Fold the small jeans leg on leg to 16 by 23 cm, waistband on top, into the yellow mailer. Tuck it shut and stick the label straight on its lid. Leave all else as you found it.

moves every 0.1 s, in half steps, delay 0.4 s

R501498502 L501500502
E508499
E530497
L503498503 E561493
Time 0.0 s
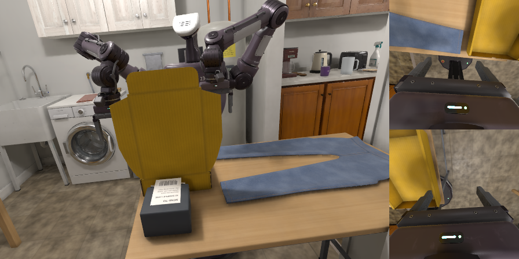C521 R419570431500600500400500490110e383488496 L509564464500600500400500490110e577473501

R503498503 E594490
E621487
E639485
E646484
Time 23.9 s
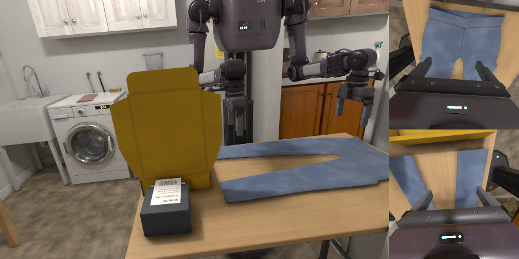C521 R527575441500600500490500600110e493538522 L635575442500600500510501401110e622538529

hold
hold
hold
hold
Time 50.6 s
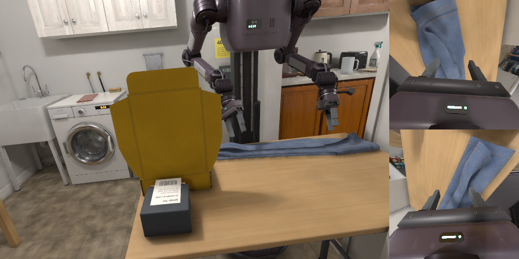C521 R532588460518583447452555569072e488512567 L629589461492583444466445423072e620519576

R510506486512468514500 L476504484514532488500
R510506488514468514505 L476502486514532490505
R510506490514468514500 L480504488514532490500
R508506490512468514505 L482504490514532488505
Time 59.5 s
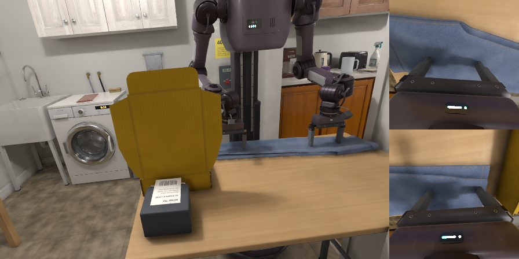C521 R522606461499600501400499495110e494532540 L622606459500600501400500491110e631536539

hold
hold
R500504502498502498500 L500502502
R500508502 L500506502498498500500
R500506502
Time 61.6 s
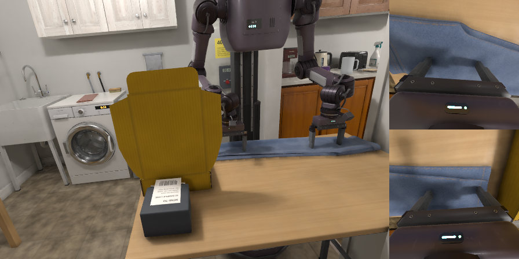C521 R522607459500600500400500492110e493533538 L622607457500600500400500490110e633536537

hold
R498500500500500500493 L502498502500500500490
R496490502 L504488500500500500490
R496478502500500500490 L504476498500500500490
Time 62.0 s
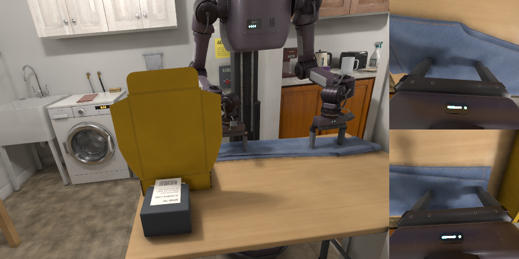C521 R523607458500600500400500490110e493533537 L622607457500600500400500490110e633536537

R494476502 L504470496
R492482504500500500483 L506472498498502498477
R486490506 L506474498
R478496504500500500480 L508478498500500500471
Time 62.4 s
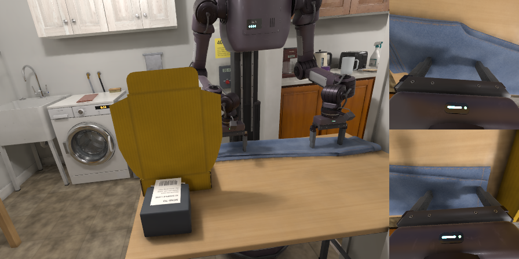C521 R522606458500600500400500490109e494533537 L622606456500600500400500490110e631537537

R470500504 L508480496
R464500504500500500479 L508482496500500500464
R468498506 L508482496e470498496
R474500506 L510482498500500498486e474498498
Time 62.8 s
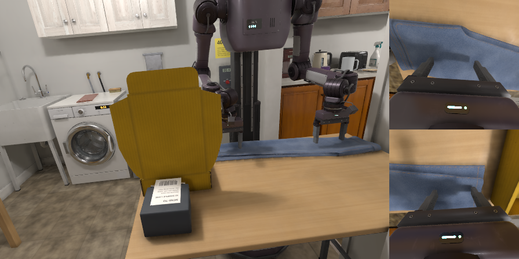C521 R521602458500600500400500490083e499533540 L624600456500600499400500491100e623537536

R482504504 L510484498e480498492
R490510502 L510488496500500500493e484498488
R494516500 L512490494e488498490
R496520500 L512492494e492500494
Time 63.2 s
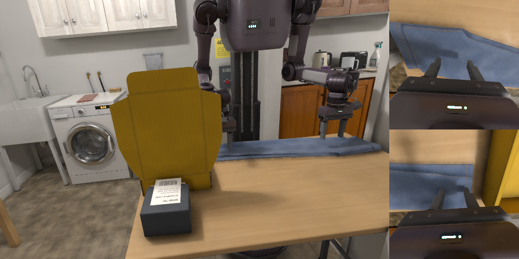C521 R514602459500600500400500490047e501533542 L625596454500600499400500491064e615538534

R498512502 L506494498e496500496
Le500500498
hold
hold
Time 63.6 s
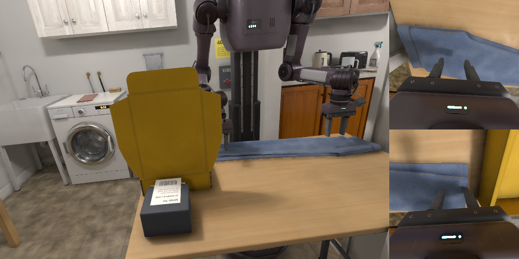C521 R511605459500600500400500490047e499532542 L628593453500600500400500491050e611537532

R500500500
R500502500
hold
R500502502
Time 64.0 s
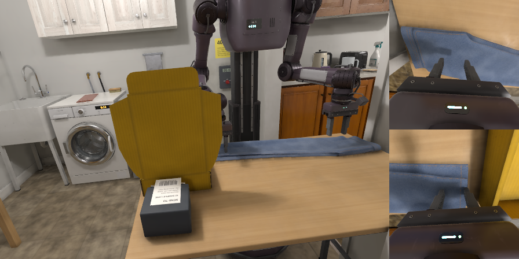C521 R511606459500600500400500490047e497532541 L629593453500600500400500491050e610537532

hold
hold
R500502502
hold
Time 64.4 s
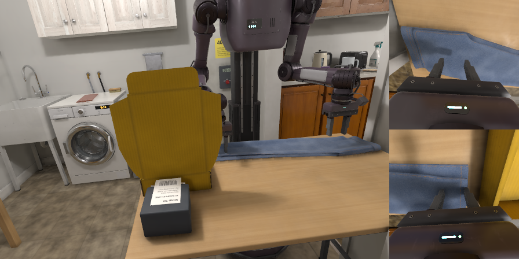C521 R511607459500600500400500490047e497532541 L629593453500600500400500491050e610537532

R500502502
hold
R500502502
hold
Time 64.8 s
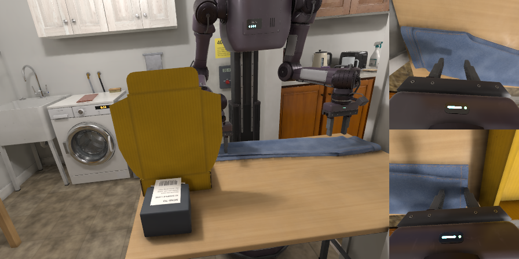C521 R511607459500600500400500490047e496532541 L629593453500600500400500491050e610537532

R500504502
hold
R500502502
hold
hold
R500502502500500500494
hold
R500504502
hold
R500502502
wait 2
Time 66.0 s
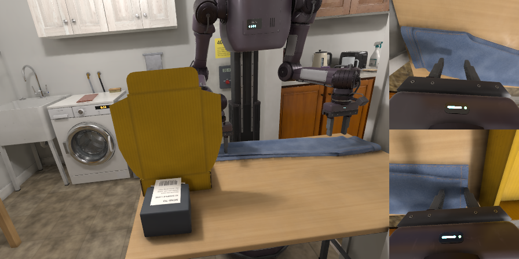C521 R511607459500600500400500490047e496532541 L629593453500600500400500491050e610537532

hold
R500504502
hold
R500502502500500500496
hold
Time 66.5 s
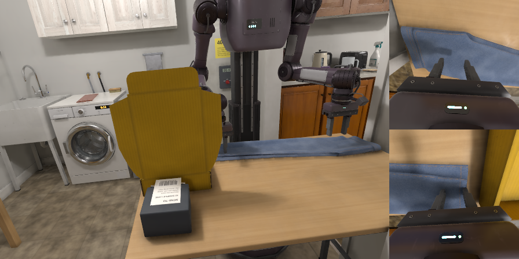C521 R511607459500600500400500490042e496532541 L629593453500600500400500491050e610537532

R500504502
hold
R500504502500500500496
hold
R500502502
hold
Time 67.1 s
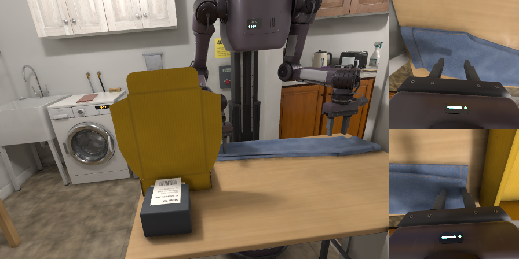C521 R511607459500600500400500490038e496532541 L629593453500600500400500491050e610537532

R500504502500500500495
hold
hold
hold
R500504502500502500496
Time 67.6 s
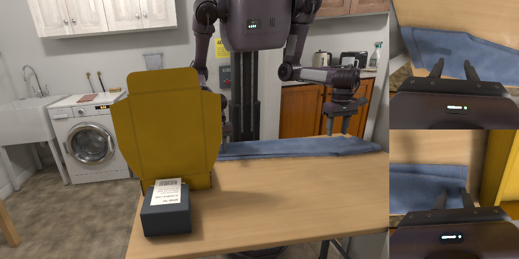C521 R511607459500600500401500490034e496532541 L629593453500600500400500491050e610537532

hold
R498504504
hold
R500504502500500500496
hold
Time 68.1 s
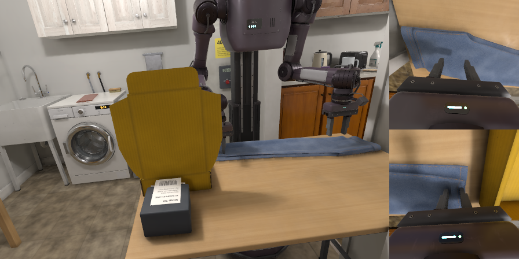C521 R511607459500600500400500490026e495532541 L629593453500600500400500491050e610537532

hold
hold
R498504504500500500495
hold
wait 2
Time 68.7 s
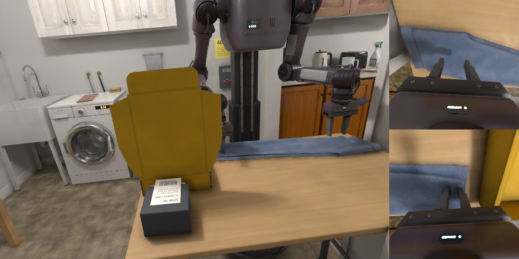C521 R511607459500600500400500491023e495532541 L629593453500600500400500491050e610537532

R498504504502500500496
hold
R500504502500500500500
hold
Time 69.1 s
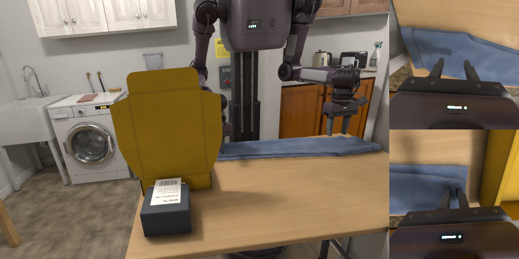C521 R511607459500600499400500491018e495532541 L629593453500600500400500491050e610537532

R500504504500500500495
hold
hold
hold
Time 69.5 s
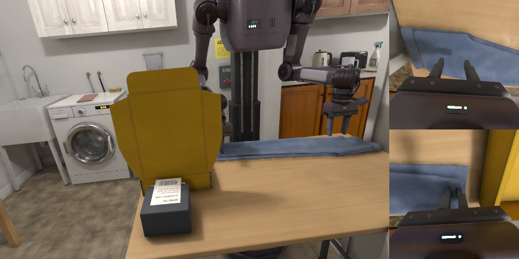C521 R511607459500600500400500490015e495532541 L629593453500600500400500491050e610537532

R498502502500500500495
R498502502500500500495
hold
R498504504
hold
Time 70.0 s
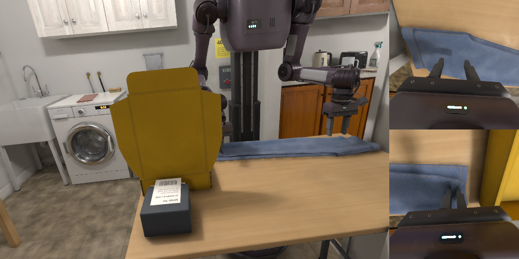C521 R511607459500600499400500490008e495532541 L629593453500600500400500491050e610537532

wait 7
R496494502
R494490502502500502500
R492488502
R490486500
R490488502
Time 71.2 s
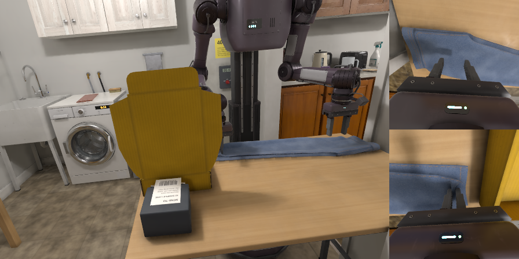C521 R511607459501600499400500490008e495532541 L629593453500600500400500491050e610537532

R490488500
R488488500
R484490498
R482492500
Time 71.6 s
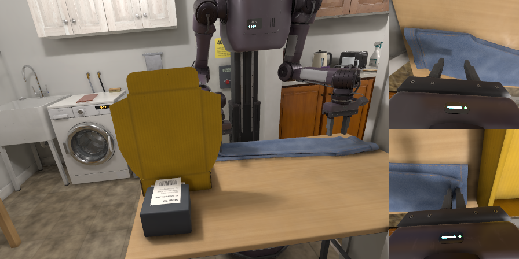C521 R509605459500600500400500490008e499533542 L629593453500600500400500491050e610537532

R480492500
R478492500
R478494500
R486496500
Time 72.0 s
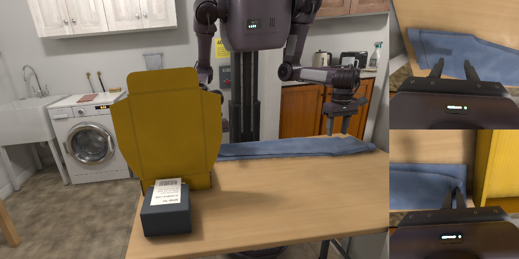C521 R506603458500600500400500490008e503533541 L629593453500600500400500491050e610537532

hold
hold
hold
hold
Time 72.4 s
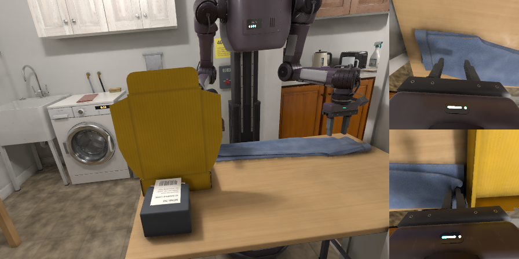C521 R502601458500600500400500490008e507534541 L629593453500600500400500491050e610537532

hold
R498498502
hold
hold
R500500502
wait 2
